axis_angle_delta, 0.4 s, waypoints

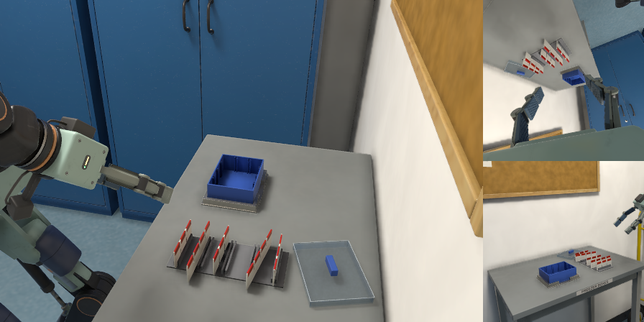R 434 -132 209, 37 62 -69, -91 38 -15, 99. Base. Camera 677 -672 608, -12 85 -52, 99 15 2

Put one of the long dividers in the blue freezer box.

position: 6.0 4.3 -7.3; rotation: -0.58 0.49 0.66 17.7; gripper: 3.0
base: 0.0 0.0 0.0
